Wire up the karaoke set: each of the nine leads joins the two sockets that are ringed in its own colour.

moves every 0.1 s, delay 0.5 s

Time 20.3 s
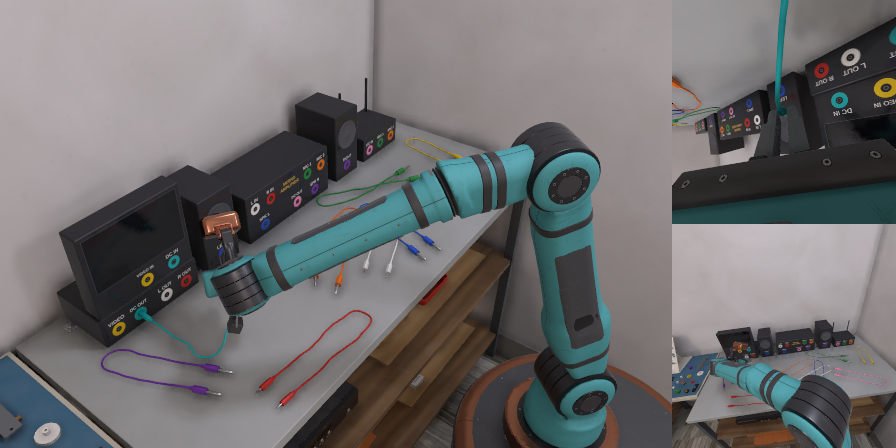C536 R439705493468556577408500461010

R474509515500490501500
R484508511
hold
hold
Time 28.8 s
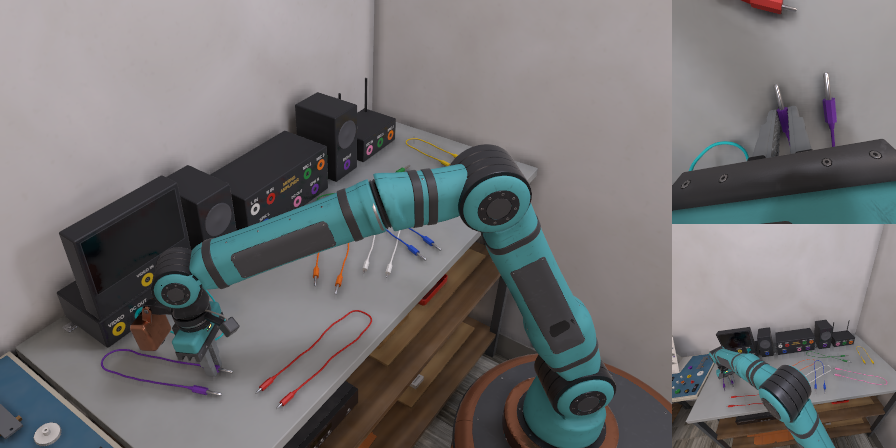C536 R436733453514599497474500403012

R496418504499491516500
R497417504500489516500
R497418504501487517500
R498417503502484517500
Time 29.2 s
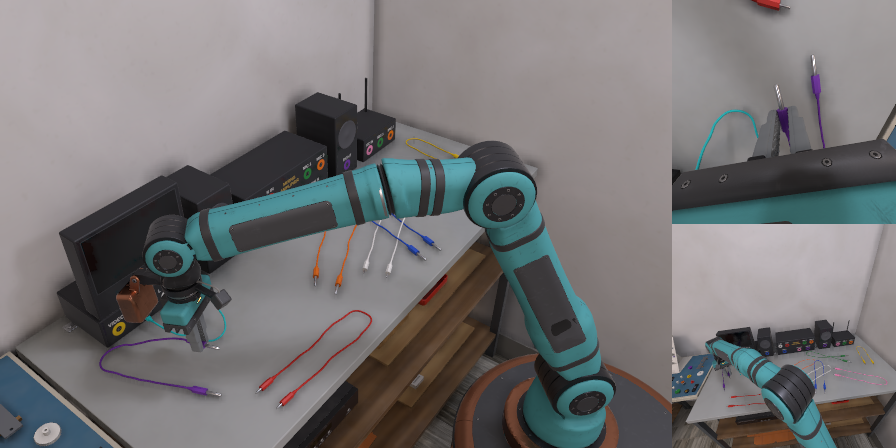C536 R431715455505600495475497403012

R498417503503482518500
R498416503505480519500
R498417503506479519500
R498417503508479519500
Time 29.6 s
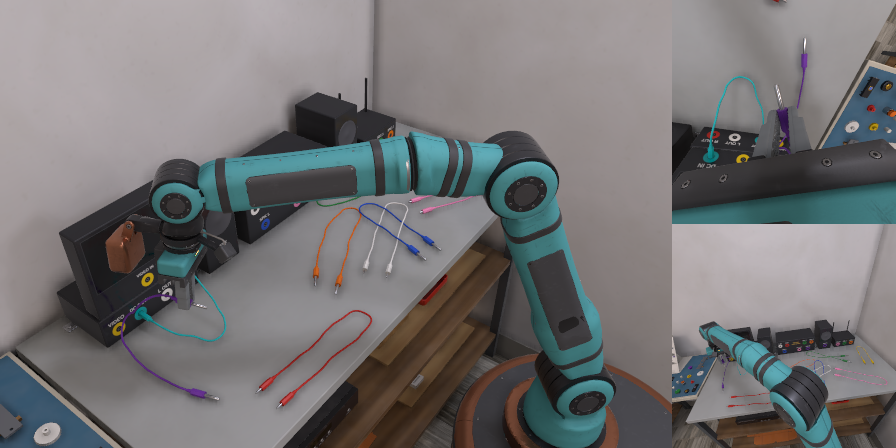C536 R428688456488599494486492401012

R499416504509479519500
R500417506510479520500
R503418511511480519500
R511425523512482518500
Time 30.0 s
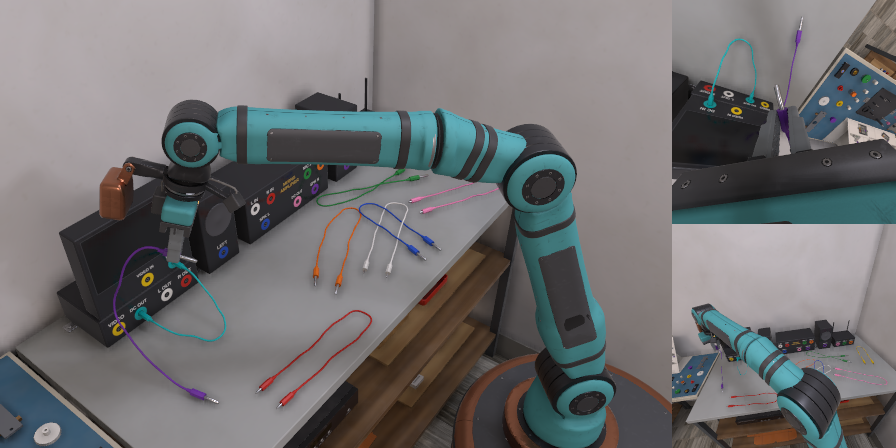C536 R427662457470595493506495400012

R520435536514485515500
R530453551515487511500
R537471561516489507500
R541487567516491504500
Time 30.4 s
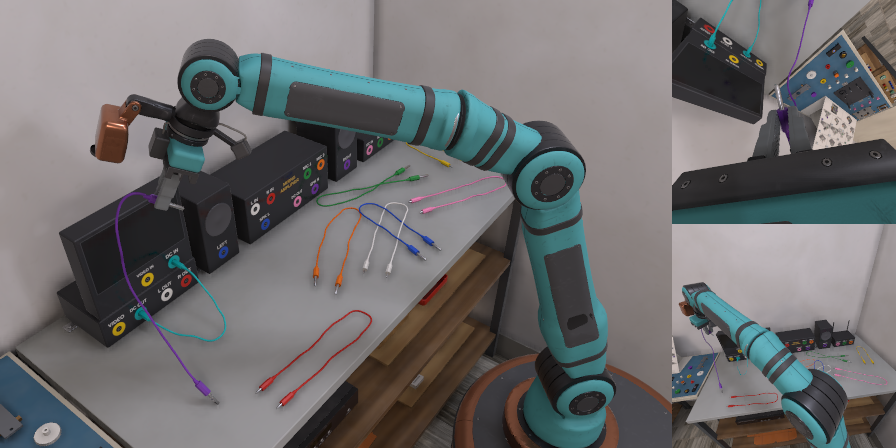C536 R426635458452588493530508405012

R544496569516492501500
R545501570517492500500
R545503570517492499500
R545503570517493499500
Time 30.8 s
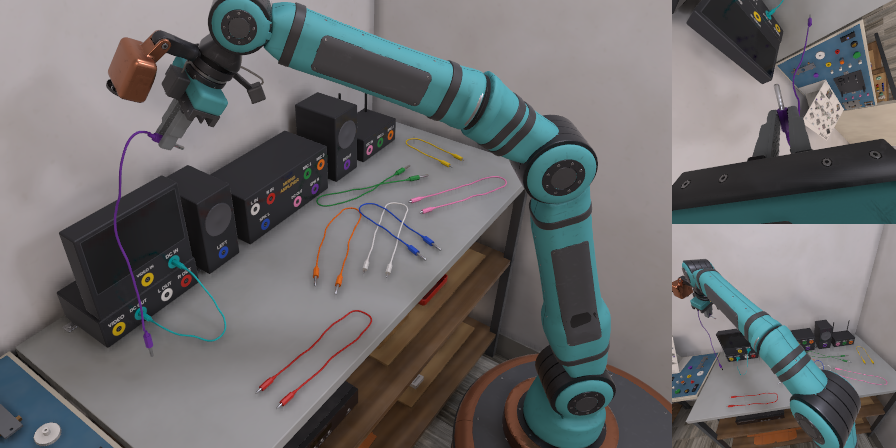C536 R431613468439579495544528415012

R545503570517494498500
R545503570517494498500
R545504571517495497500
R545506571517495496500
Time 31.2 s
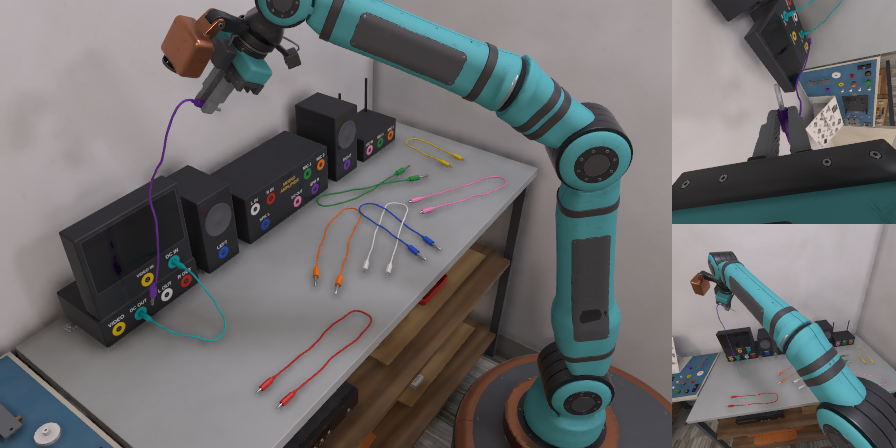C536 R444611490437577502552544427012

R544509571517495495500
R543513570517495494500
R542519569516495493500
R541527566515495491500
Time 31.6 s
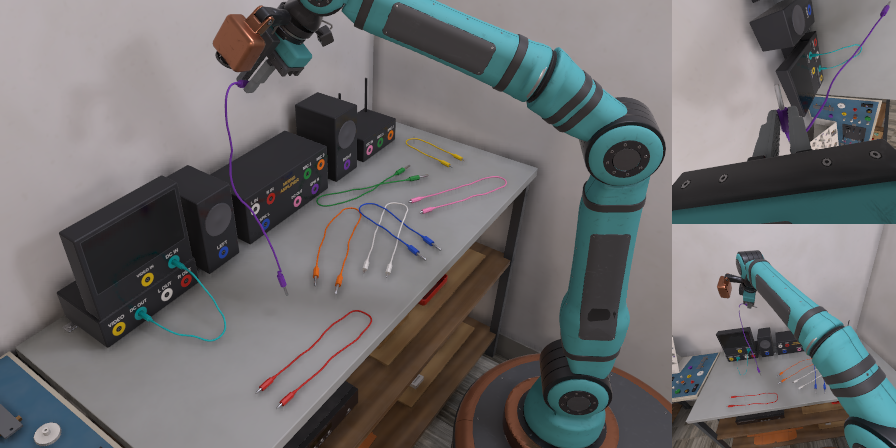C536 R458612513437577512558556441012

R540533564514494489500
R539540562512494487500
R537544560511493487500
R536547558510493486500
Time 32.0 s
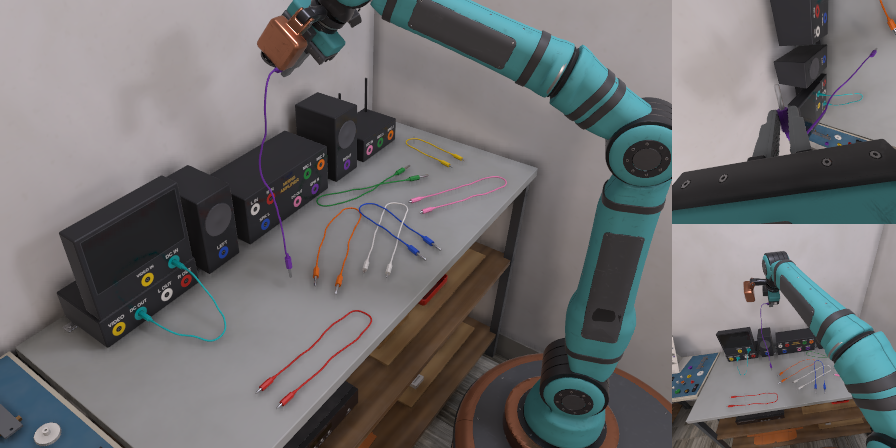C536 R473615536440577522564563456012

R535548557510492486500
R535548557509492485500
R535549557508491485500
R535550556507491485500
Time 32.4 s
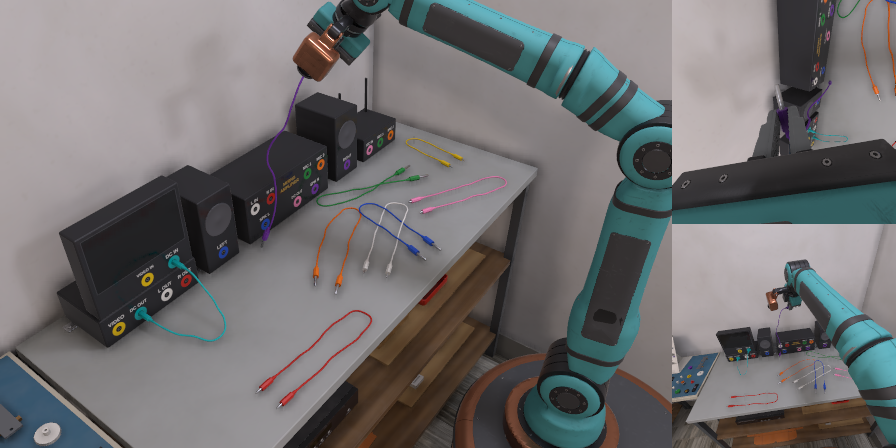C536 R486625557446579531574561471012

R535552553506490485500
R535556548505490484500
R535560542503489484500
R535565534502488484500
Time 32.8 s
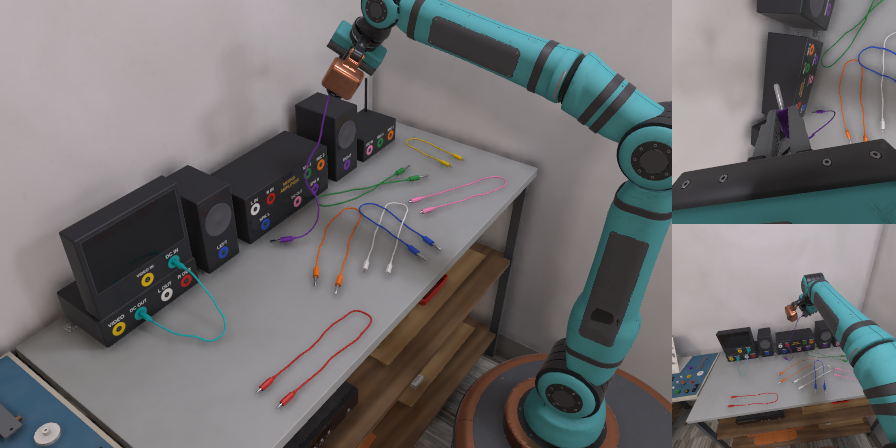C536 R497641576456582535584552485012

R535569526500488485500
R534571517498489485500
R532573510496490486500
R532574506494491486500
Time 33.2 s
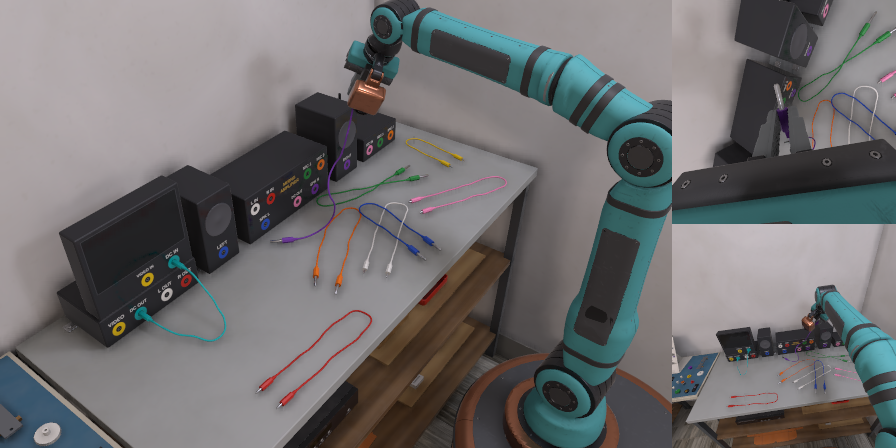C536 R508658593466586537593537499012

R531575504493492487500
R530575503491494488500
R528575502490496489500
R524570502490498491500
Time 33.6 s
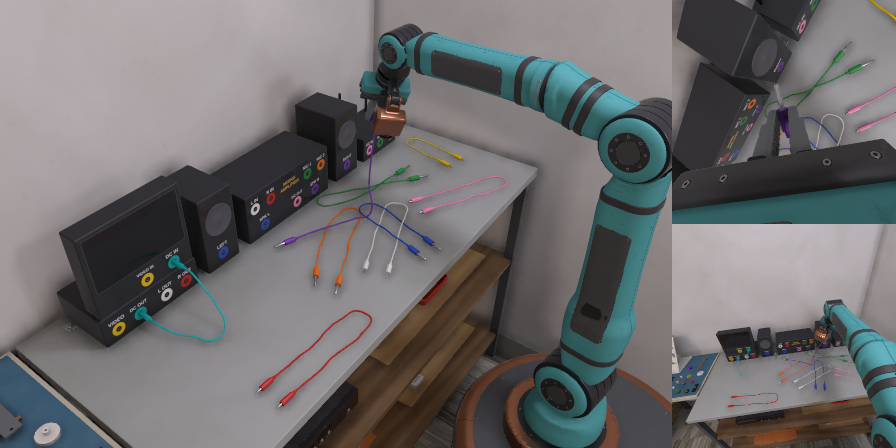C536 R520680603476591533597521512012

R520564501491500492500
R514553500493500494500
R508542500
R504526499498500498500
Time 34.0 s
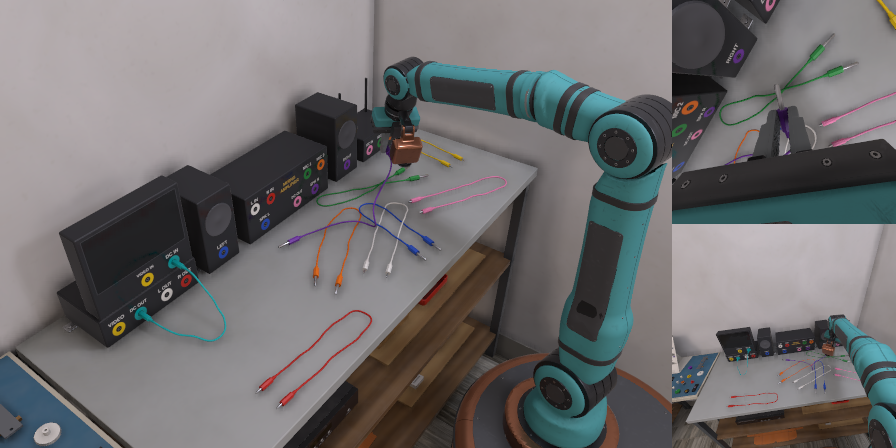C536 R530705605487596525598508521012

hold
hold
hold
hold
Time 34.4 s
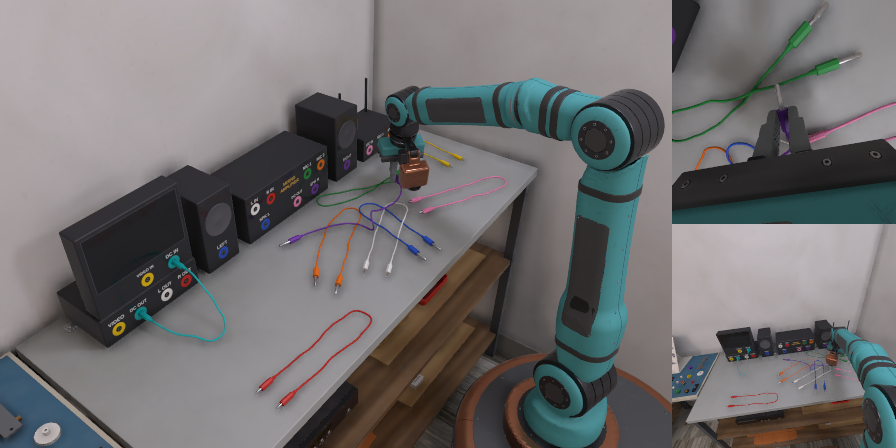C536 R536727606496599514598501522012

hold
hold
hold
R499499498
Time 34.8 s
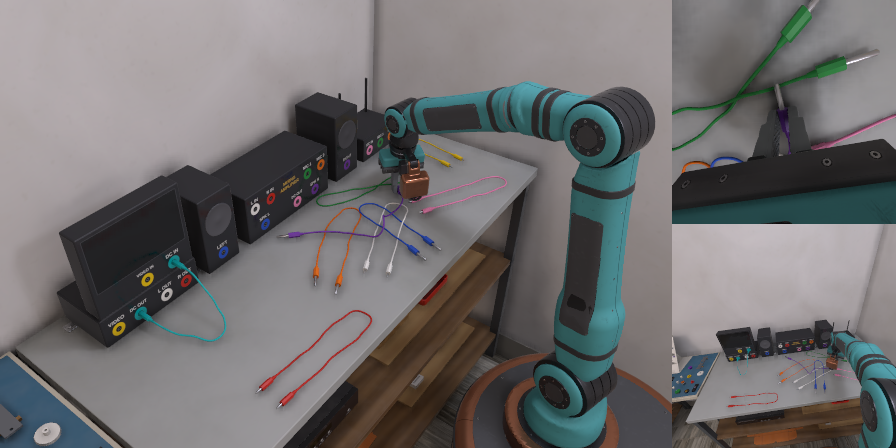C536 R537734606497599512598500522012

hold
hold
hold
hold
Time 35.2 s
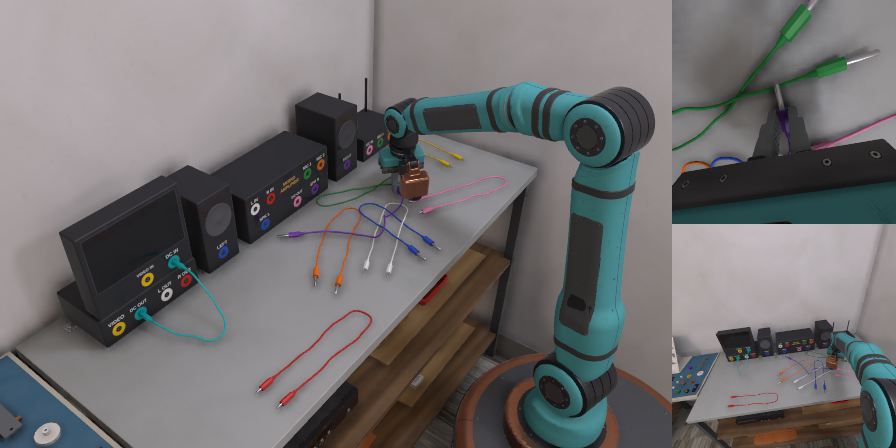C536 R537734606497599512598500522012

hold
R501499499500500500517
hold
hold
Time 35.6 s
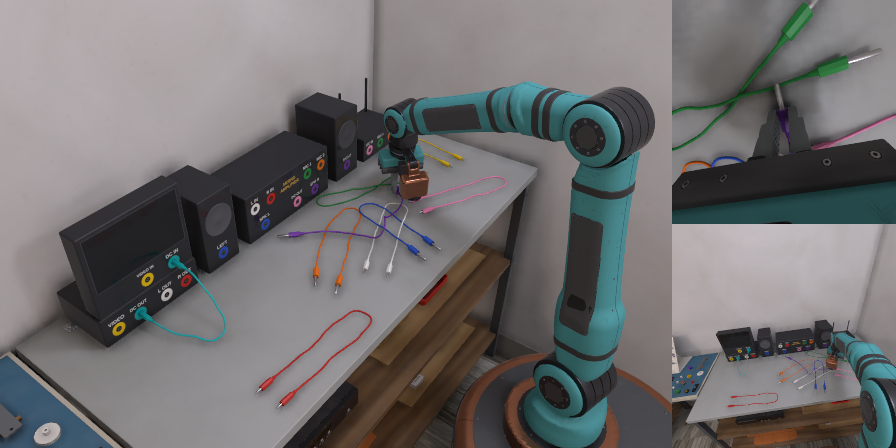C536 R537734606498599512598500522012

R500498499
R500490499
R501477498
R502468497502507501500
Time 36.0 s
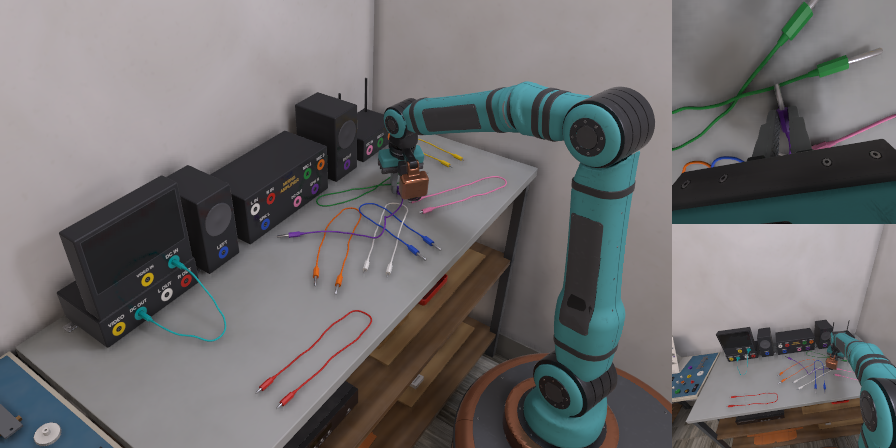C536 R537734606497599512598500522023

R503468496506518502500
R503474495510529503500
R503481495513536505500
R502487496514538507500
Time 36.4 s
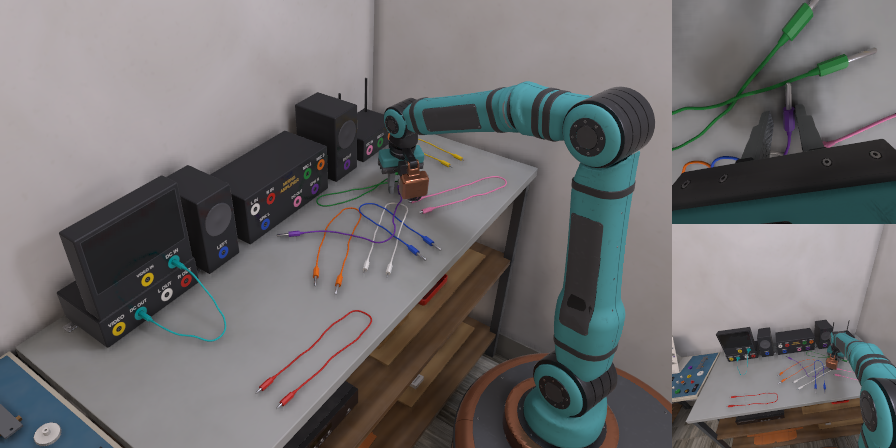C536 R537733606498599512598500522029

R502490496514539509500
R502491497513538510500
R502491497513538512500
R502491497514537514500
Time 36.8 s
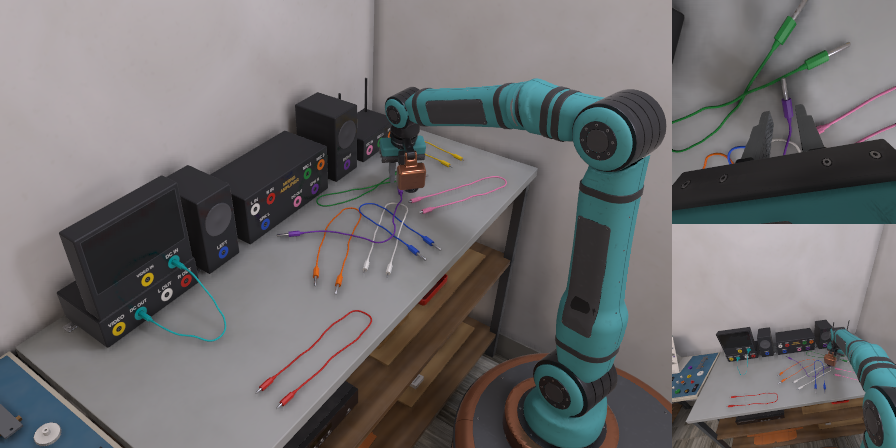C536 R538724605498598518600501506029

R503492496514536517500
R503492496514535519500
R504491496513535520500
R504491496513534522500
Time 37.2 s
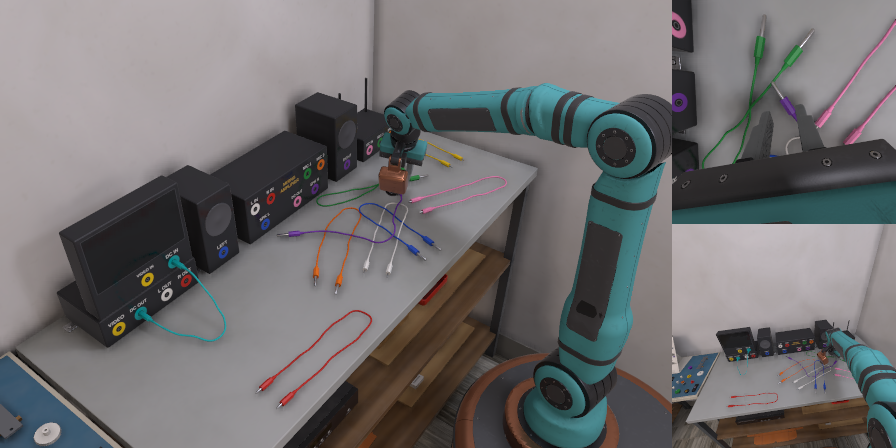C536 R538721604501595533593511464029

R504492496512533523500
R504492496512531525500
R505492496512531526500
R505492495511530528500
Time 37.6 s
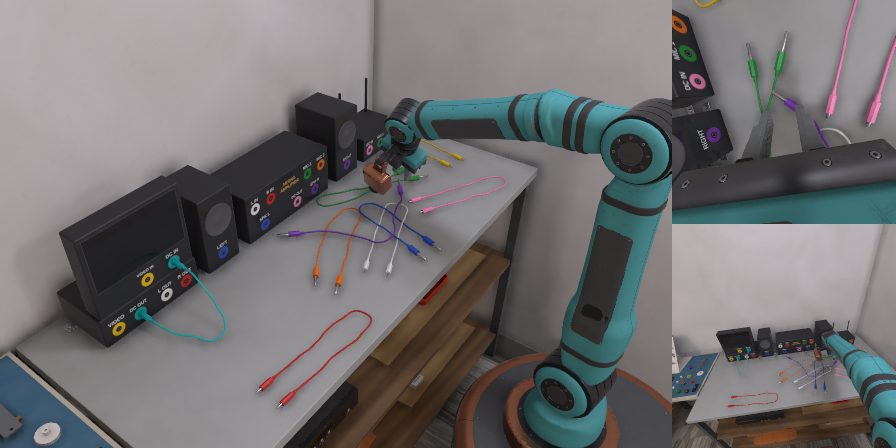C536 R539718603502589546567533433029

R505491495511529529500
R504491495510527530500
R504491495509526531500
R502492495508525533500
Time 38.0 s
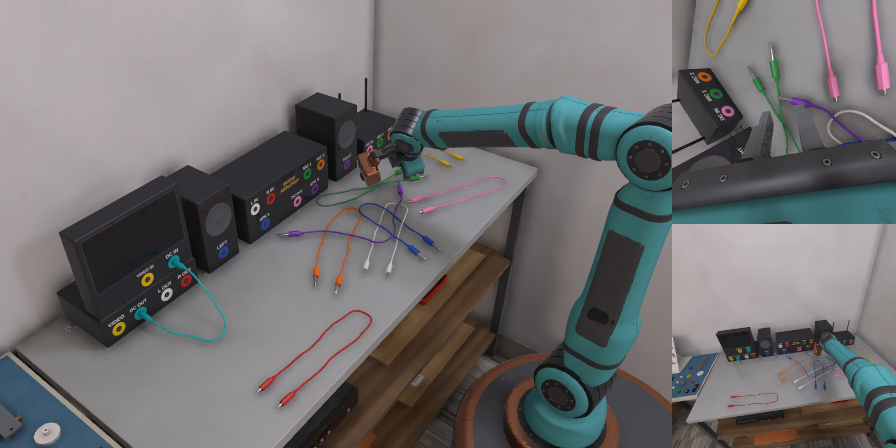C536 R540716602501582558527556421029

R500494497507525534500
R497496498505524535500
R495499500504523535500
R494502501503522536500
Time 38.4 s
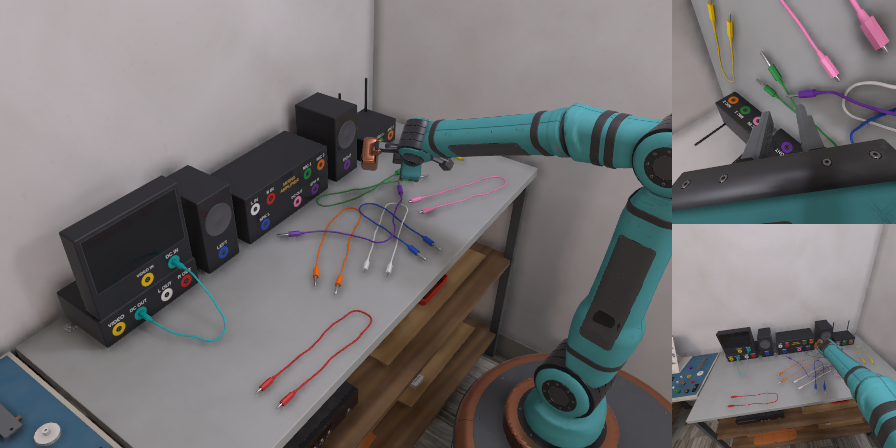C536 R542713601497573568482567428029

R494504502502521536500
R494505503500520535500
R495507502499519534500
R496512502498516528500
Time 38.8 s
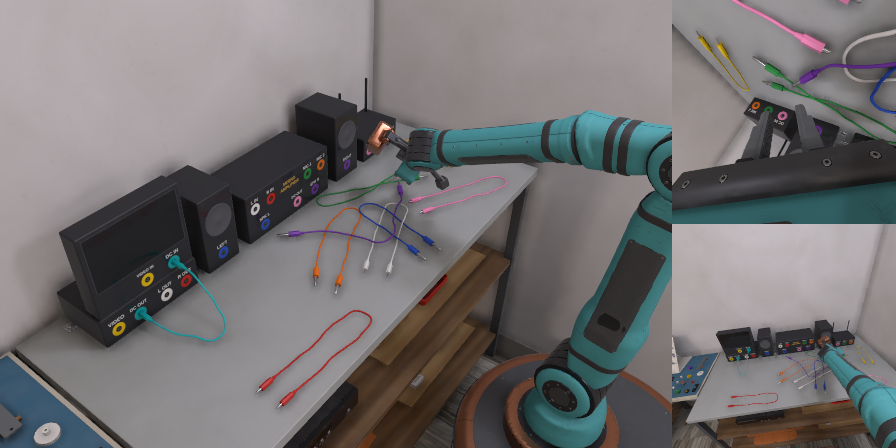C536 R542711600491565576440557444029

R497518501498511520500
R498518501498506512500
R499513500499503506500
hold
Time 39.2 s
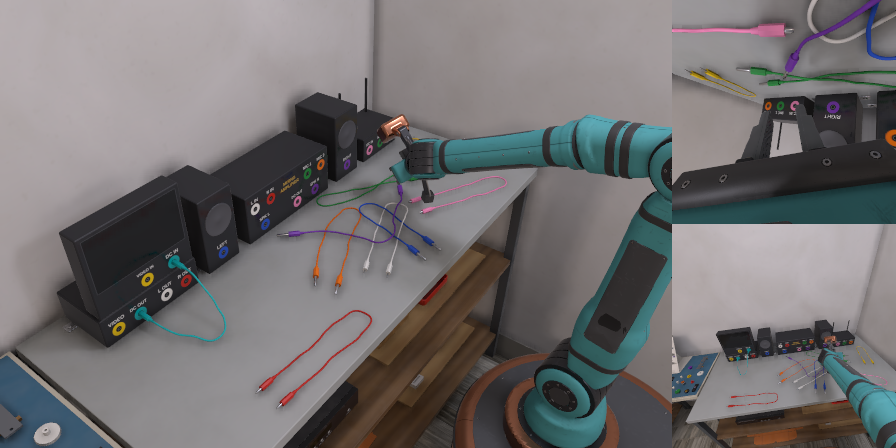C536 R540713601486558580411527464029

hold
hold
hold
R501508505497507500500
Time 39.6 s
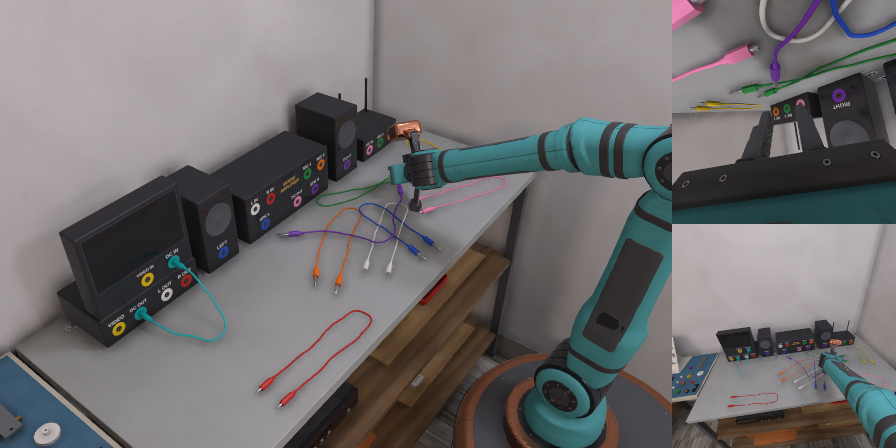C536 R538718602482556581403502477029

R502517509494513499500
R502526510493516499500
R502528507494514499500
R502525503
R501520501
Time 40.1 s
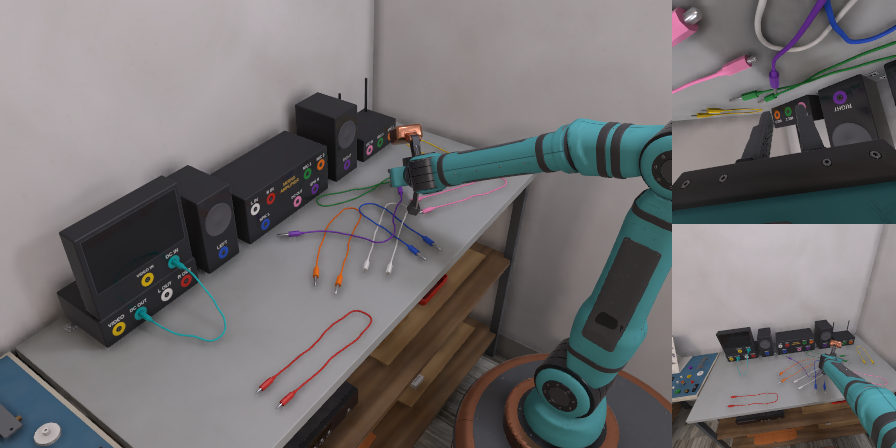C536 R538719602482556581402500479029

R501512500
R501506499500501500500
R501501499
hold
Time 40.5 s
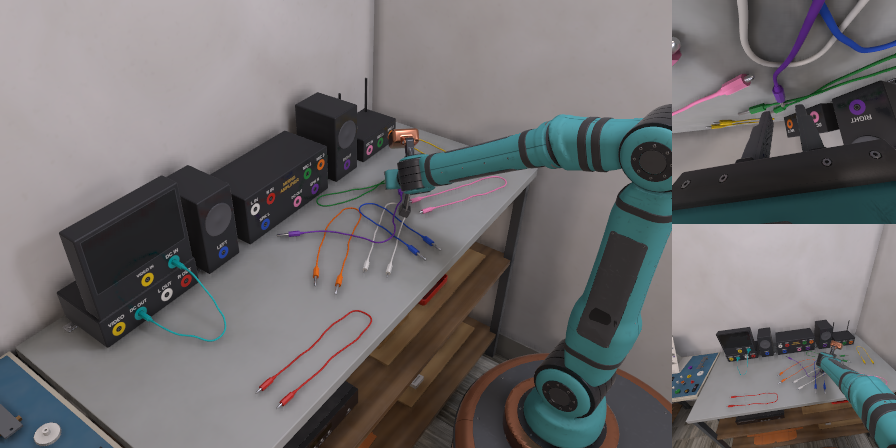C536 R538727605494561579400500493029

hold
R500499500500500500471
hold
hold
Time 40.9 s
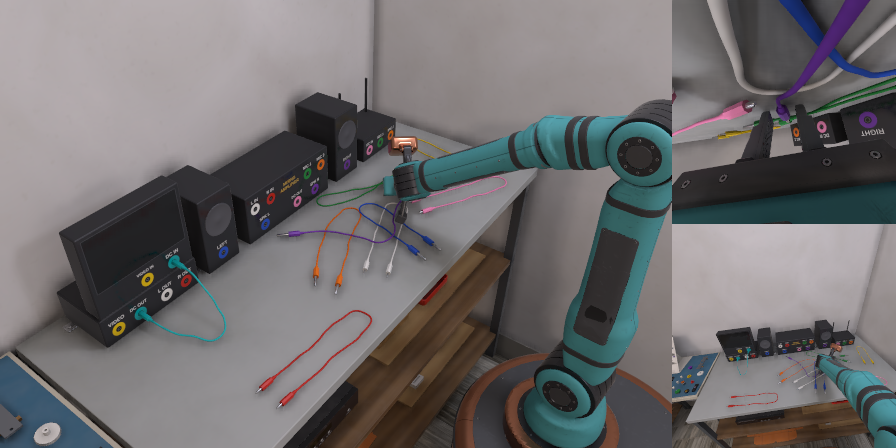C536 R539732605497562578400500497029

R501499499
hold
hold
hold
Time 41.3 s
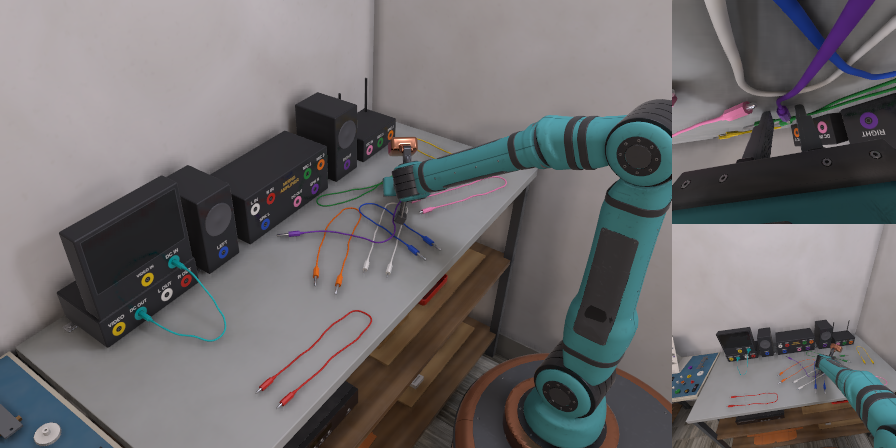C536 R539732605498562578400500497017

R501486494
R500473488499499498500
R499467486496495492500
R499469487492490486500
R497477491487486481500
R497482494484483480500
R496485495482480481500
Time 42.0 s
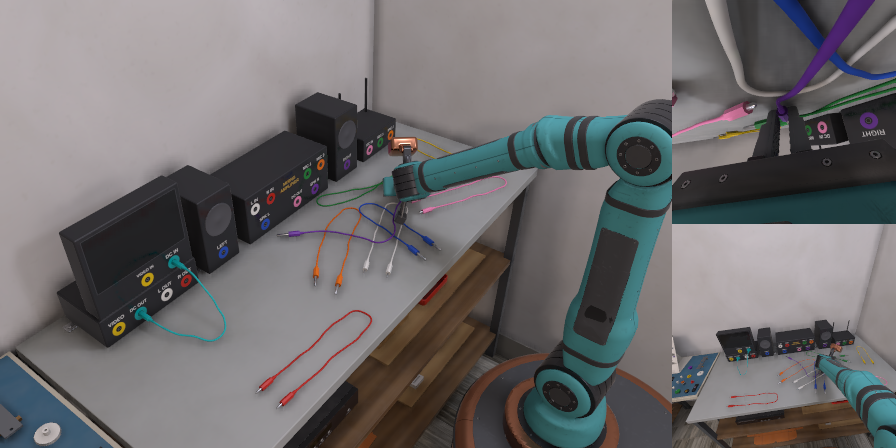C536 R539732605498562578400500497012

R495486496482478483500
R494487497481476485500
R493488499481474487500
R491490500480471490500
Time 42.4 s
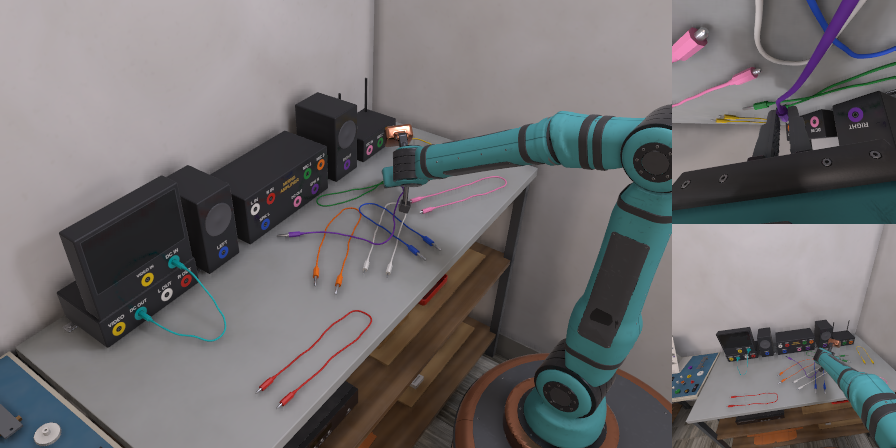C536 R538722601500568574401512488012

R490493502480469493500
R488497502481467496500
R488501502481465499500
R489504502482464503500
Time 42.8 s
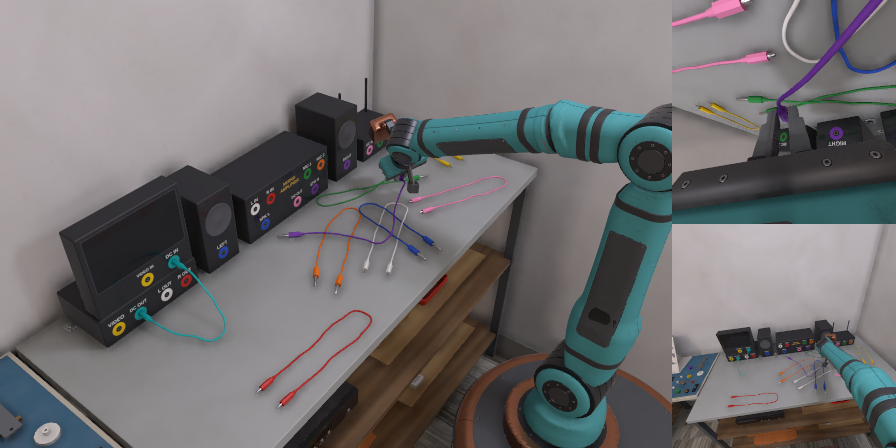C536 R537718600500581558411527462012

R490507501484463507500
R492508500486463511500
R493509500488463514500
R494509500490464517500
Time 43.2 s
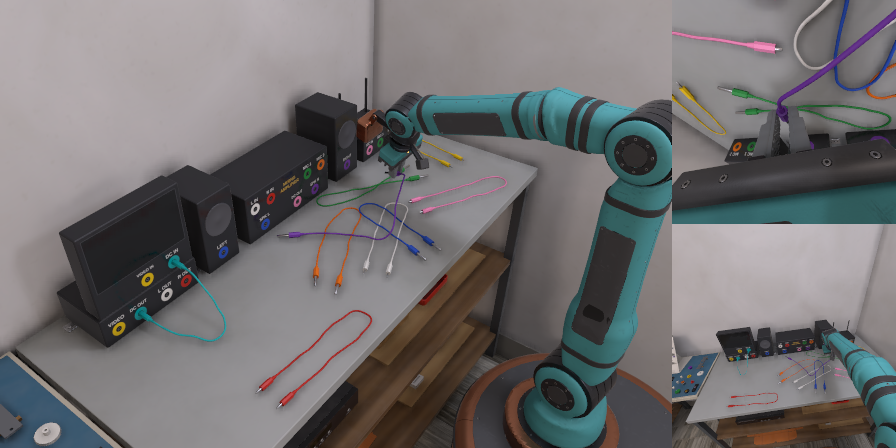C536 R533716600492593537432522430012

R495510500492464521500
R496511499495466524500
R496511499498468527500
R497513499501472527500
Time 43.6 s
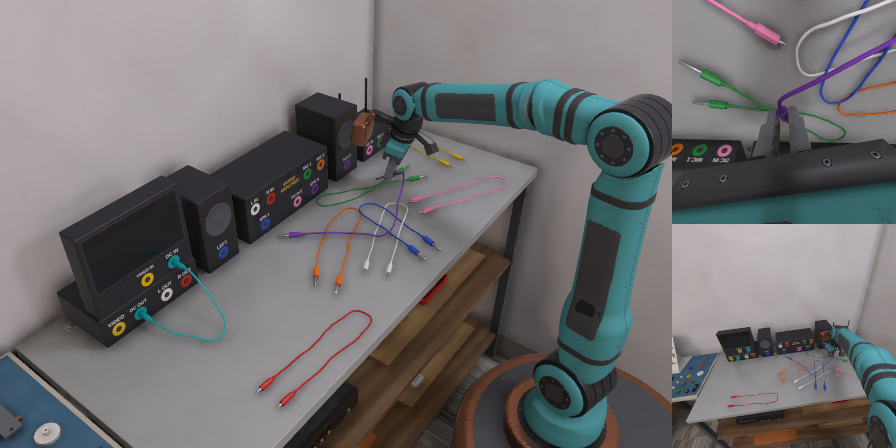C536 R530718601477597513466504406012

R497516499502477526500
R498522499501485519500
R499524499500491511500
R500519499500496505500
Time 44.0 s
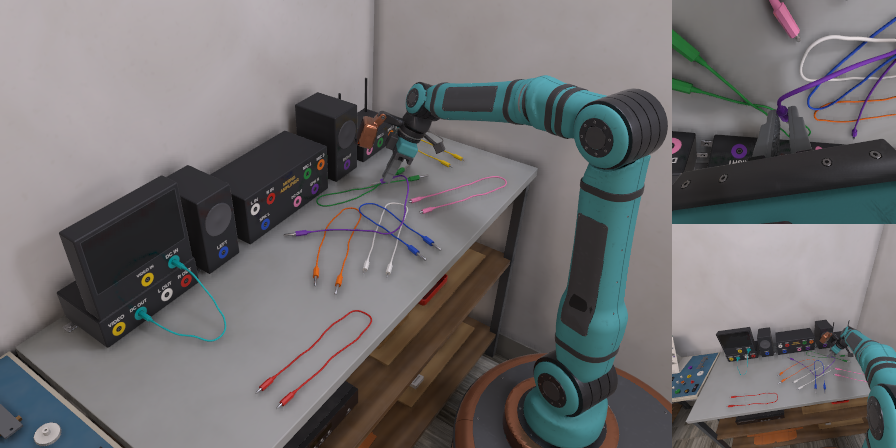C536 R528722601457589490506492401012

R500510499
hold
hold
hold
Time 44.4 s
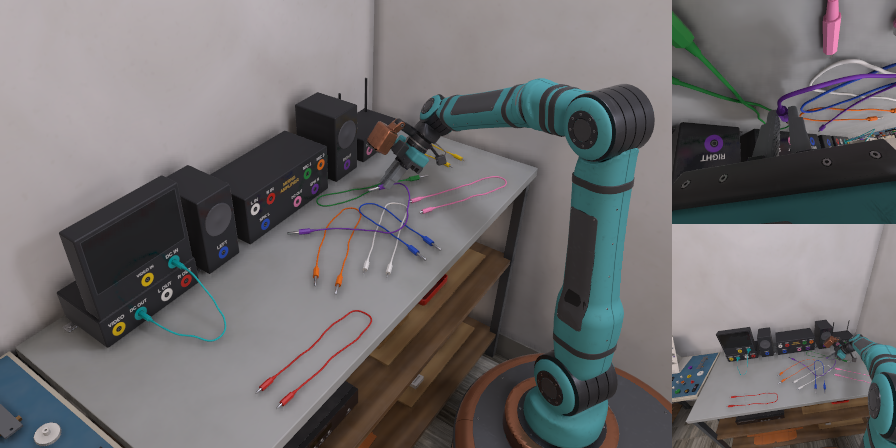C536 R527727601438574476535499406012

hold
hold
R501499499500500500517
hold
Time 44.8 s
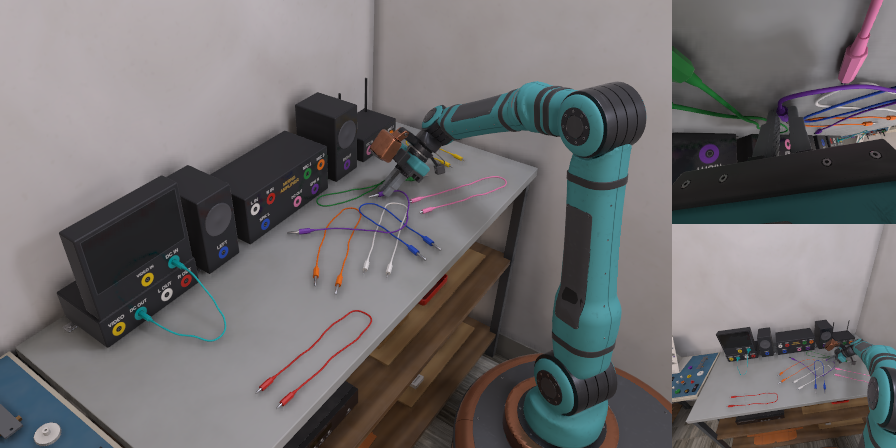C536 R527732601435571473538500408012

hold
hold
R500491499
R500477499
R502463499498500504500
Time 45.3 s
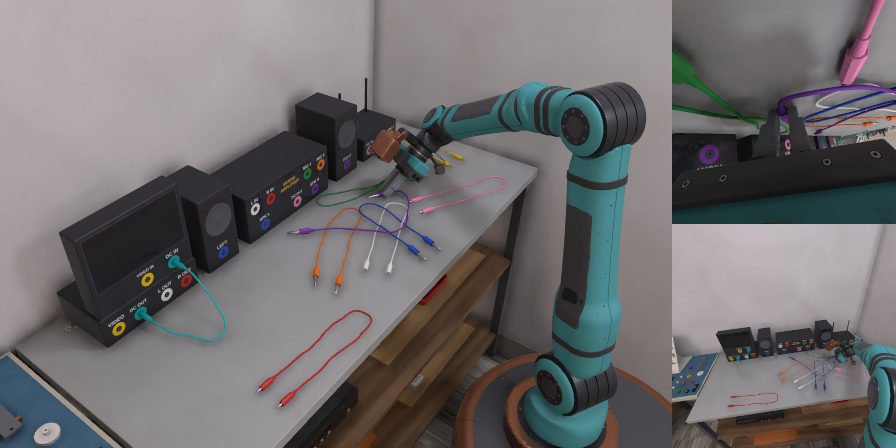C536 R527732601435572473538500408018

R505453501495500513500
R508461502493500517500
R508481502494500515500
R506498502496500510500
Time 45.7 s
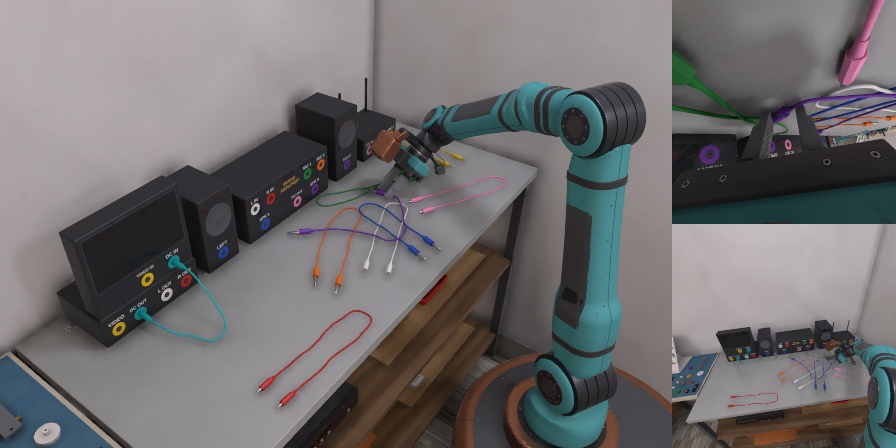C536 R527732601435572473538500408029

R503504500
hold
hold
hold
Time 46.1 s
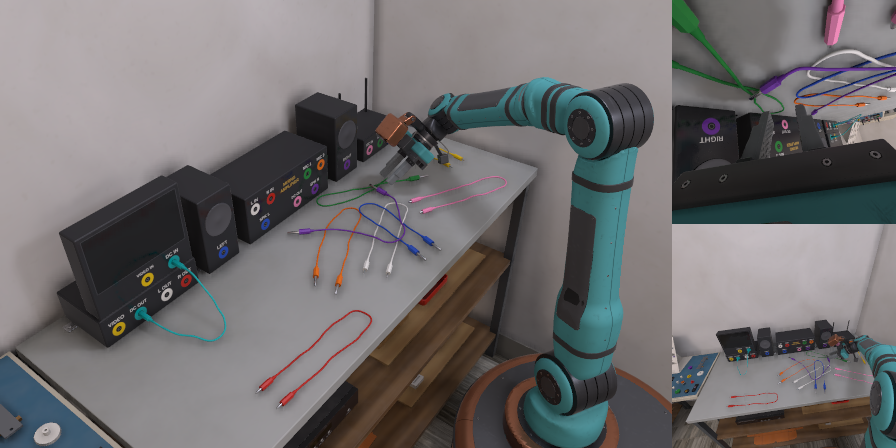C536 R528720601429564471538500408029

hold
R498491496500503500500
R496485494500508499500
R496485494500518498500
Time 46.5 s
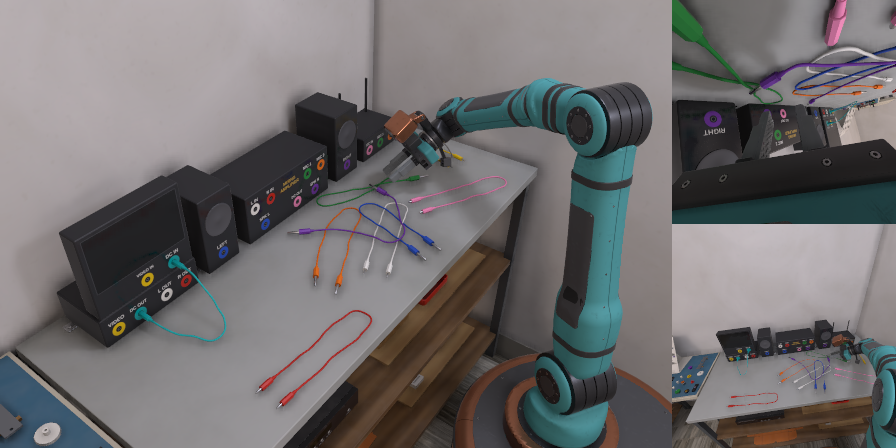C536 R530720602424556469538500408029

R497491496500528497500
R498497498500535496500
R500500500500539496500
R500501501500541496500
R501501501500542496500
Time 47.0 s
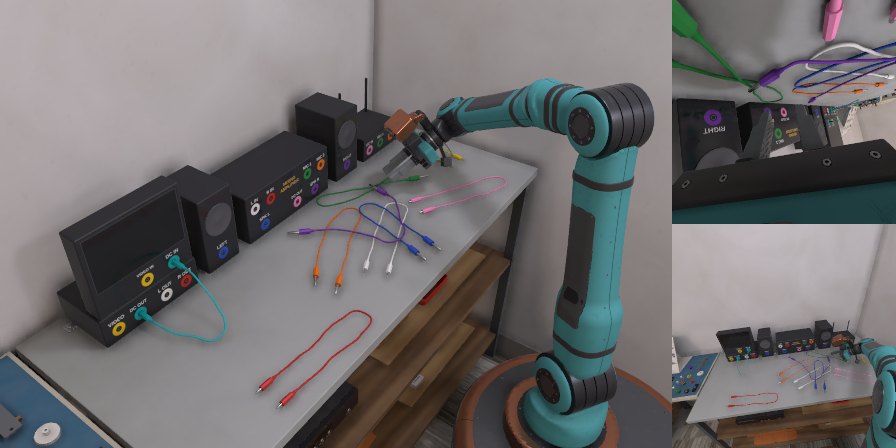C536 R529718601423556471535500406029

R501501501500541496500
R502501500500538496500
R502501500500533497500
R502501500501527498500
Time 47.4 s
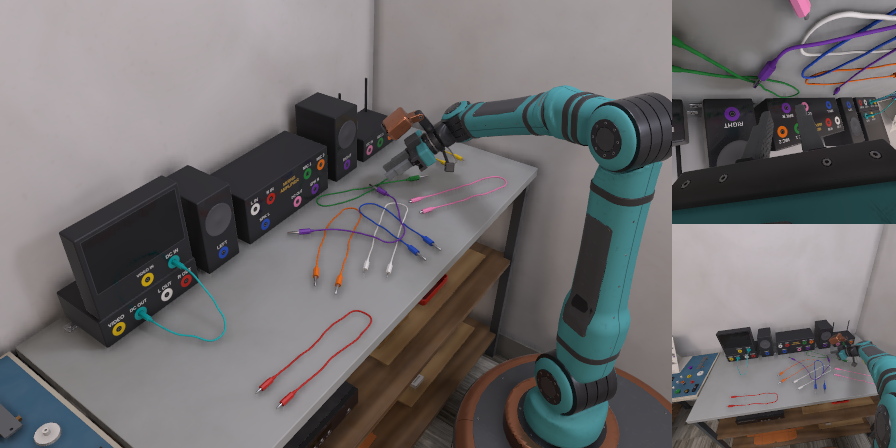C536 R528716601420560497502498400029

R501503500501519499500
R500506500501512499500
R500505500
hold
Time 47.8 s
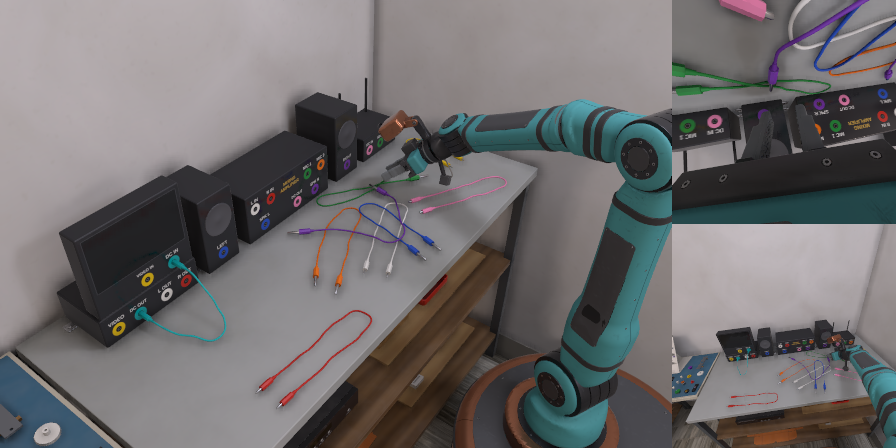C536 R528717601430564531458498409029

hold
R501499499
hold
hold
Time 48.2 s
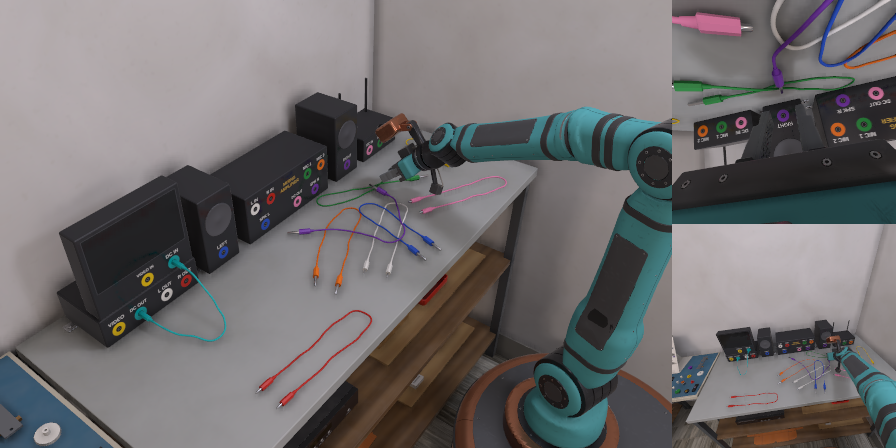C536 R529719602441565548436499423029

hold
hold
R501499499
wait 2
R498509502500501500500
R496518504500502500500
R495527504
R496528503501502500500
R498525502
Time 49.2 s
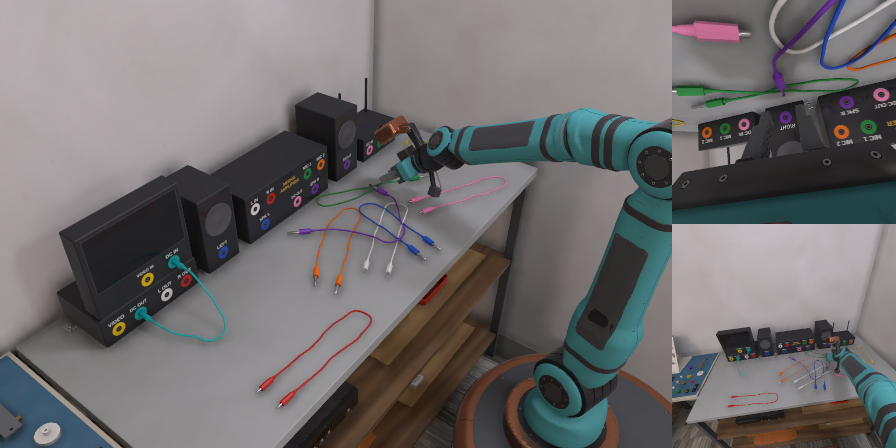C536 R529720602442565549435500424029

R499519501
R500512500
hold
hold
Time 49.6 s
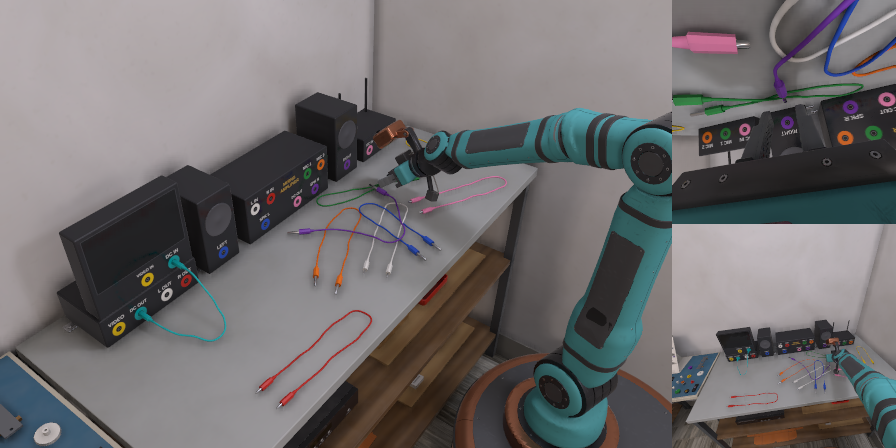C536 R527724603443565550434500425029

hold
hold
hold
hold
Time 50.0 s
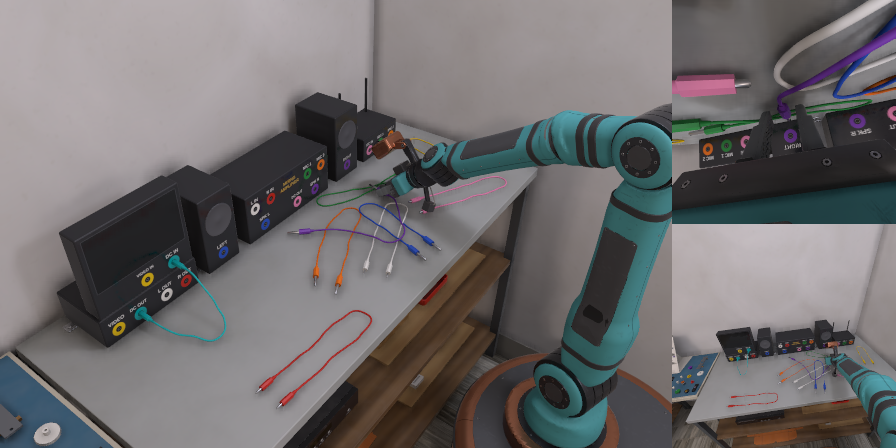C536 R527732603444565551433500426029

R500498499
hold
hold
hold
R500499499500500500470
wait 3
